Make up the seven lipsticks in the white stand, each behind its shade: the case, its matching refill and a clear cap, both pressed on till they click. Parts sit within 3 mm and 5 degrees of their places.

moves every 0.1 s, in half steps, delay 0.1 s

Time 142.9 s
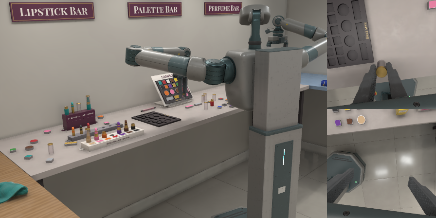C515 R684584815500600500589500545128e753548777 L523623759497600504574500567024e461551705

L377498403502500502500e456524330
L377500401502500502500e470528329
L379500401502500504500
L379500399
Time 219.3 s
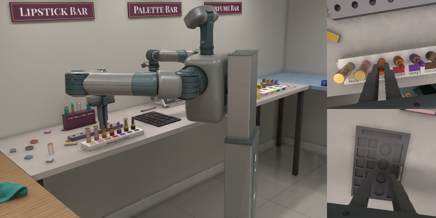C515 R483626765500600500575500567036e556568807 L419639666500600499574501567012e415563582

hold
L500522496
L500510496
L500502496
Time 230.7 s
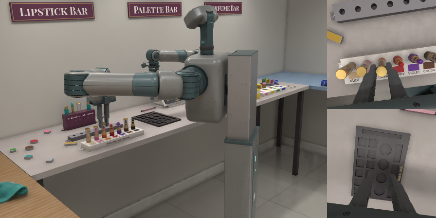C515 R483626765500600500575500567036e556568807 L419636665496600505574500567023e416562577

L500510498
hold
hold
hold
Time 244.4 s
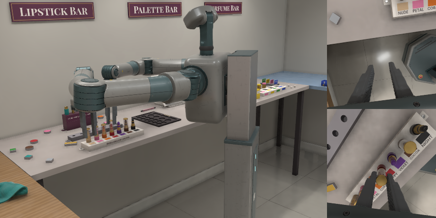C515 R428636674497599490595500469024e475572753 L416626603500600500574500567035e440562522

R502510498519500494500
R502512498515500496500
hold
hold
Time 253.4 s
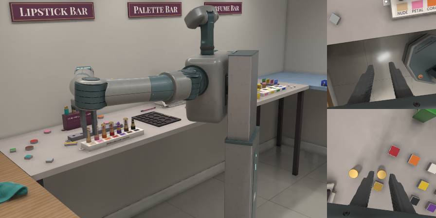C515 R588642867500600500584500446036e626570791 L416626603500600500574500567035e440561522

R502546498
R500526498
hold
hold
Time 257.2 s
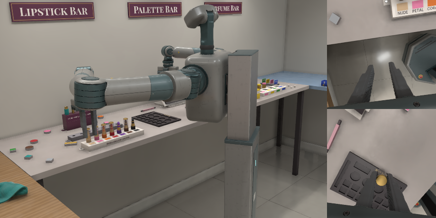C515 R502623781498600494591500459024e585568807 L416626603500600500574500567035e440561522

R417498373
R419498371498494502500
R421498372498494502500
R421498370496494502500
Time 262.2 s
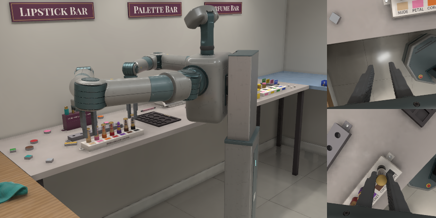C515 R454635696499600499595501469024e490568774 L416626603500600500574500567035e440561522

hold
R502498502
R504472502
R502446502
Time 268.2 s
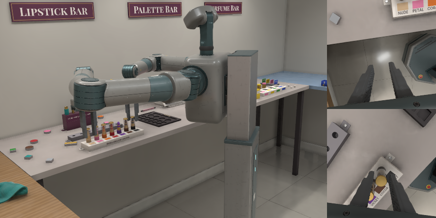C515 R453638697499600500595501469036e489570774 L416626603500600500574500567035e440561521

R528424552500502500500e544450539
R548432588500504500500e578456570
R563452614500504500500
R571472629500506500500
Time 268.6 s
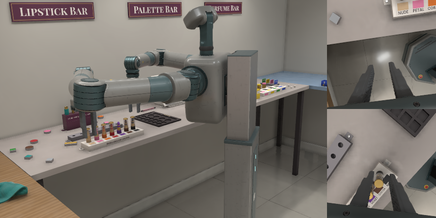C515 R457627705499600500595501468036e495563779 L416626603500600500574500567035e440561521

R575486634
R575494634500506498500
R577498634e646508576
R579500634500506498500e651508566
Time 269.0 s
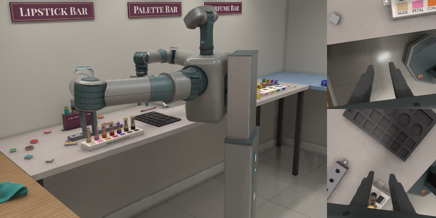C515 R468625726499600500594501465036e515562794 L416626603500600500574500567035e440561521

R581500635e654510557
R583500633500506500500e660512547
R583500633502506500500e659512537
R583498633502506500500e658514527
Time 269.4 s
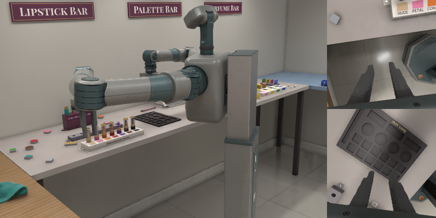C515 R480625747499600499593500463036e540564804 L416626603500600500574500567035e440561521

R583498631e653510516
R583498629500506498500
R585498629
R585500629502506498500
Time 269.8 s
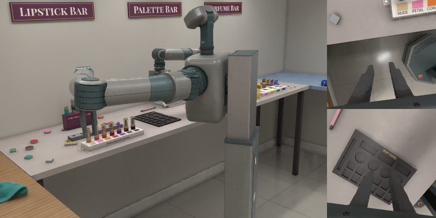C515 R493625768499600499592500460036e565566808 L416626603500600500574500567035e440561521

R587500627502506500500
R587498627
R590498626502506500500
R592498626
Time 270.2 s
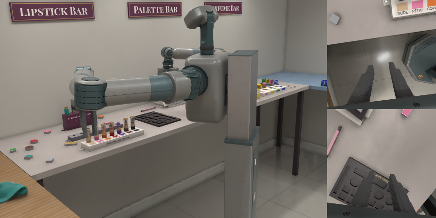C515 R506625789499600499590500457036e587568806 L416626603500600500574500567035e440561522

R592498624502506498500
R592498624
R592498622502506500500
R594500622502506500500
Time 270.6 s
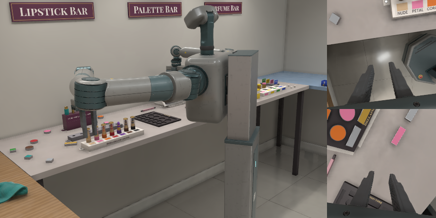C515 R520625809500600500589500455036e603569802 L416626603500600500574500567035e440561522

R596498620502506500500
R596498620e542506483
R596498620502506498500e532506486
R596498620e525506489
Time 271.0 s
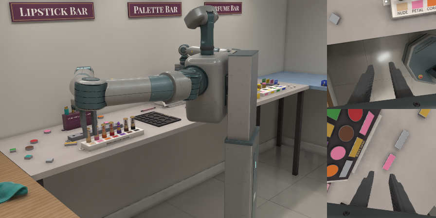C515 R534625828499600499588500452036e613569798 L416626603500600500574500567035e440561522

R599498619502506500500e519504492
R599498617502506500500e511502495
R601498617e502500500
R601500615502506498500e493498505
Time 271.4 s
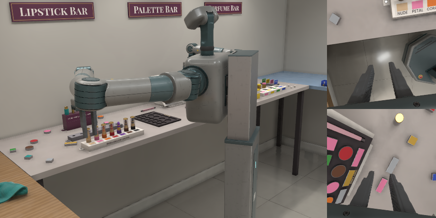C515 R549625848499600499586500450036e616570797 L416626603500600500574500567035e440562522

R601504615e483498510
R598516608502506498500e474498513
R589532599e472500515
R571546577502504498500e472502513
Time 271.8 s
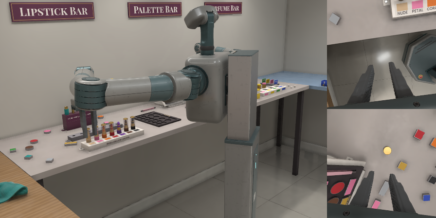C515 R565627866499600499585500447036e615570797 L416626603500600500574500567035e440561522

R548554552502504498500
R527546529
hold
hold
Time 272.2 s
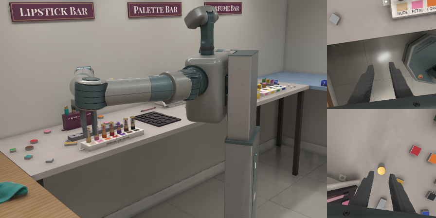C515 R573635875500600499584500446036e611570799 L416626603500600500574500567035e440561522

hold
hold
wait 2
R500498496
R499498494
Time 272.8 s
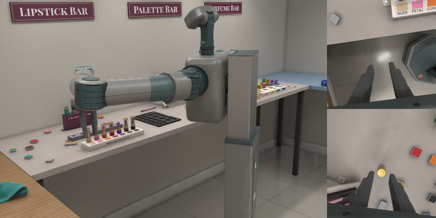C515 R573636875500600500584500446036e611570799 L416626603500600500574500567035e440561522

hold
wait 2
R500496496
hold
hold
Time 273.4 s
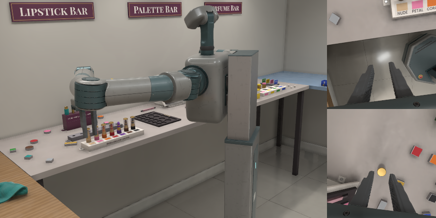C515 R572636875500600500584500446036e611570799 L416626603500600500574500567035e440561522

R500516498
R500536498
R502558498
R500566498
R502558498
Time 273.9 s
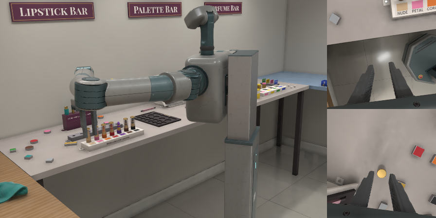C515 R572640875500600500584500446036e611570799 L416626603500600500574500567035e440561522

R500544498
R502526498
hold
R502502496
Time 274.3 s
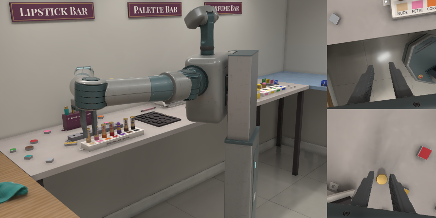C515 R572649875500600500584500446036e610571799 L416626603500600500574500567035e440561522

R500498496
hold
hold
R500496498502500500464
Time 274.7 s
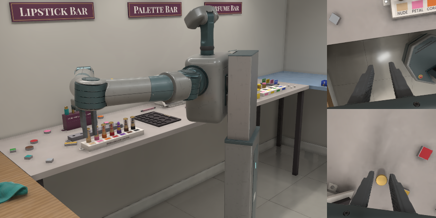C515 R572650875500600500584500446036e610571799 L416626603500600500574500567035e440561522

hold
hold
R502496498500500500500
R500482498
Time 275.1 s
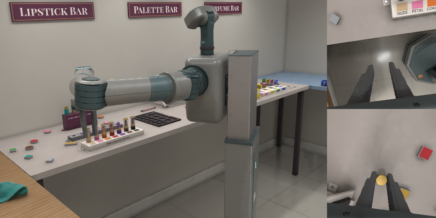C515 R572649875500600500584500446024e611571799 L416626603500600500574500567035e440561522

R500456498
R498420496
R497384492500498500500
R492362483498496502500
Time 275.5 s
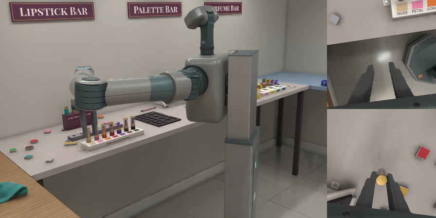C515 R572644875500600500584500446024e611570799 L416626603500600500574500567035e440561522

R487352474
R475356459498496502500
R461368439498496500500
R446392417498496500500e504500500
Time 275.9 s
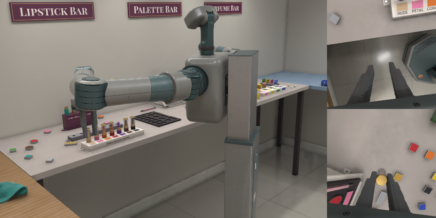C515 R570623872499600499585501447024e612569799 L416626603500600500574500567035e440561522

R432422397498496500500e508506497 Le498504500
R421450384496494502500
R416474375
R413490371496494502500
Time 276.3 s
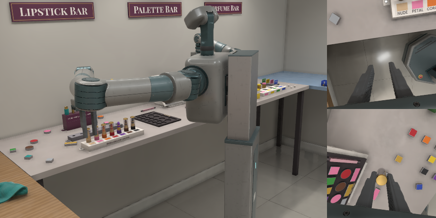C515 R560609858499600500586501449024e614569798 L416626603500600500574500567035e440562522

R409496368496496502500
R409498366496496502500
R407500366496496502500
R409500366496494502500
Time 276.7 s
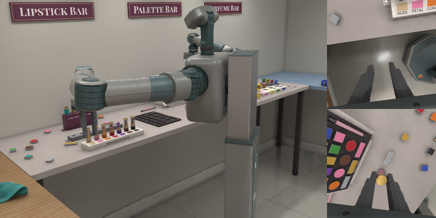C515 R547607838499600499587500451024e615569797 L416626603500600500574500567035e440562522

R409500368
R409500368494494501500
R409500368
R409500366494496503500
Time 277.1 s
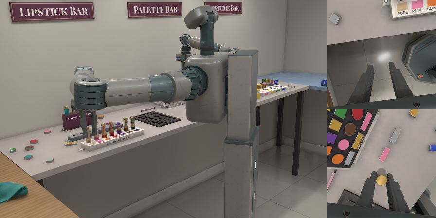C515 R533607818499600498589500454024e611568799 L416626603500600500574500567035e440562522

R409500366496496503500
R411500366496496502500e419488524
R409500366496494502500e406482525
R409500368
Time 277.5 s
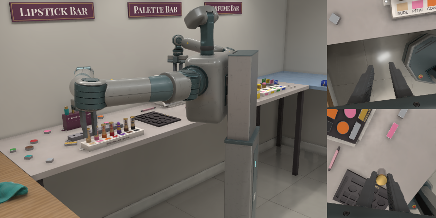C515 R518607798498600496590500456024e601567803 L416626603500600500574500567035e440562522

R411498368496494502500
R411498368
R411498368496496502500
R411500368496496502500
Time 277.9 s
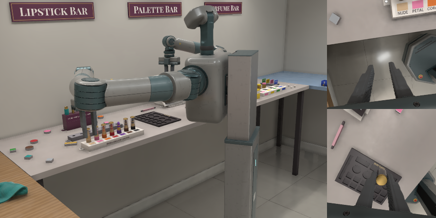C515 R504607778497600495591500458024e583564807 L416626603500600500574500567035e440562522

R411500370496494502500
R413500371e350476492
R413498371496494502500e351472484
R413498371
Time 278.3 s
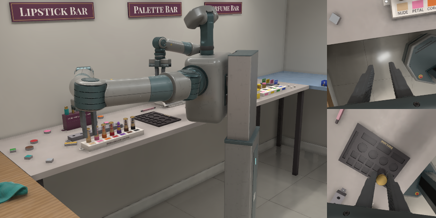C515 R490607758497600494592500460024e561561807 L416626603500600500574500567035e440562522

R413496371498496502500
R413498373498496502500
R413498373498496504500
R413498373496496503500e356484438
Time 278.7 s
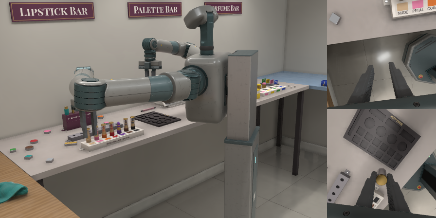C515 R476607737497600493593500462024e536556802 L416626603500600500574500567035e440562522

R413498373496496503500e359484429
R413498373496494502500e364482421
R413498373e367488414
R413498373498496502500
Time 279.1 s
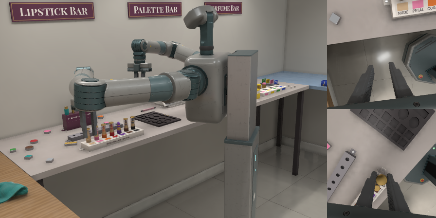C515 R462607717497600491594500465024e513554791 L416626603500600500574500567035e440562522

R413500373498496504500
R414506375498496504500
R414516377498496504500
R426538392498496502500
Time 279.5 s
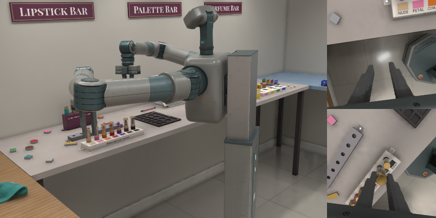C515 R448607697497599490594499467024e494552776 L416626603500600500574500567035e440562521

R447568421498496502500
R469584452
R486582480e483550488
R497562494e493534495
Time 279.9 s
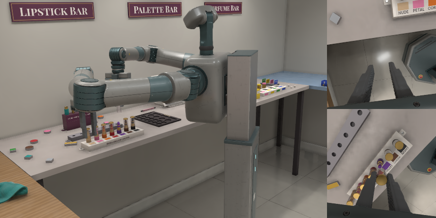C515 R437616682497599489595499469024e482557763 L416627603500600500574500567035e440562522

R500536500
R502516500
hold
hold
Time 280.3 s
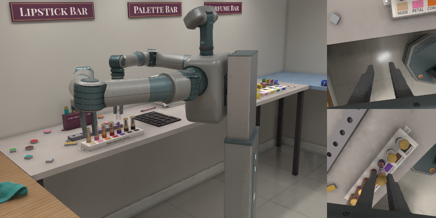C515 R437624681496599489595500469024e481561763 L416626603500600500574500567035e440562522

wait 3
R504498502
R505498505
hold
hold
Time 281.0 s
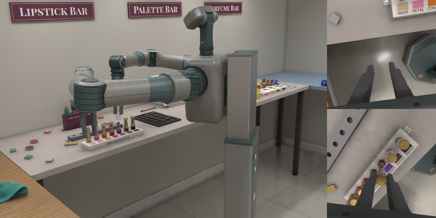C515 R437624681496599489595500469024e481561763 L416626603500600500574500567035e440562522

hold
hold
R502522500
R500544502
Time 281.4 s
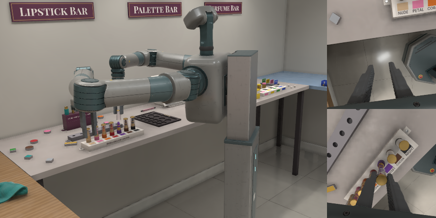C515 R437624682496599489595500469024e482561763 L416626603500600500574500567035e440562522

R502554502
R502546504
R503534506
R505524507
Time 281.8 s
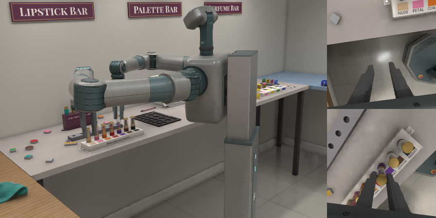C515 R437632682496599489595500469024e481566764 L416626603500600500574500567035e440562522

R505516505
R504510502
R500504498
R499502494
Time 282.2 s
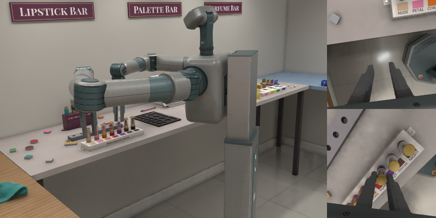C515 R437635683496599489595500469024e482568764 L416626603500600500574500567035e440562521

R499500490
R501500492
R500502496502500500500
R502502498504500498500
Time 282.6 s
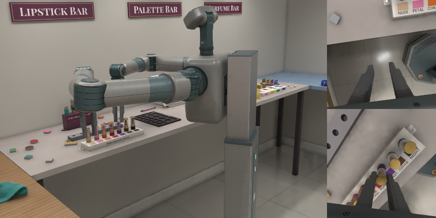C515 R436635681496599489595500469024e481568763 L416626603500600500574500567035e440562521

R502506500512500497500
R502508500519500494500
R502510498519500494500
R502512498515500496500
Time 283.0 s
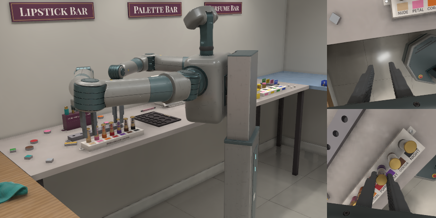C515 R436637681498600495595500469024e479567760 L416626603500600500574500567035e440562522

hold
R504506502
hold
hold
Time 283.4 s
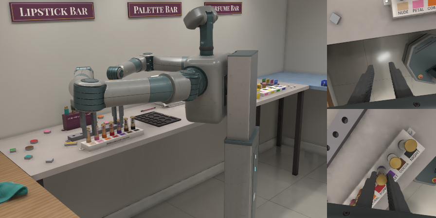C515 R436638681500600500595500469024e476566756 L416626603500600500574500567035e440562522

hold
R502508502
R502516502
R502522502
R502528502
hold
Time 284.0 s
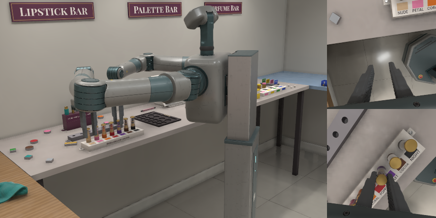C515 R436638681499600500595501469024e476566756 L416626603500600500574500567035e440562522

R504524502
R504516502
R504506502
R504504502
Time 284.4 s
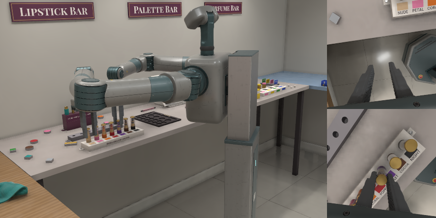C515 R436638681499600500595501469024e476567756 L416626603500600500574500567035e440562522

hold
hold
hold
hold
R504504502500500500512
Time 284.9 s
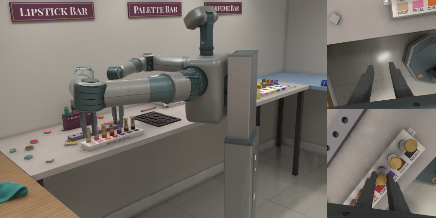C515 R436638681499600500595500469024e476567756 L416626603500600500574500567035e440562522

hold
hold
hold
R502494500
